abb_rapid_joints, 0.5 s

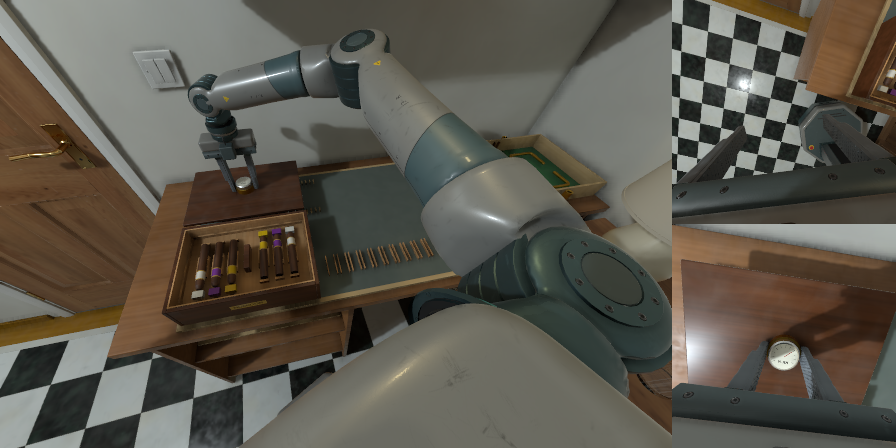R joints 98 23 -110 72 -78 76 -108, 730 -158 935, 0 0 -100, -42 -91 0, 54. L joints -26 128 27 119 118 -71 42, 483 376 1102, 0 0 -100, 0 -100 0, 128. Torso joints 710. Base. Head -37 50. Camera 119 -45 1430, 51 -38 -77, -60 -80 0
T_ROB_R: MoveAbsJ [97.9,22.5,-110.1,72.0,-77.8,76.2,-108.2], vmax, fine, tool0;
T_ROB_R: g_MoveTo 53.6;
T_ROB_L: MoveAbsJ [-26.1,127.8,27.2,119.2,118.1,-70.7,41.9], vmax, fine, tool0;
T_ROB_L: g_MoveTo 128.0;
Set_torso [710.1];
Set_base [0.0,0.0,0.0];
Set_head [-36.7,50.4];

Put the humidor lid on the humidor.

T_ROB_R: MoveAbsJ [105.5,26.1,-108.9,97.1,-77.6,76.9,-87.7], vmax, fine, tool0;
T_ROB_R: g_MoveTo 43.4;
T_ROB_L: MoveAbsJ [-26.2,127.8,27.2,119.1,118.1,-70.8,41.8], vmax, fine, tool0;
Set_head [-36.6,50.4];
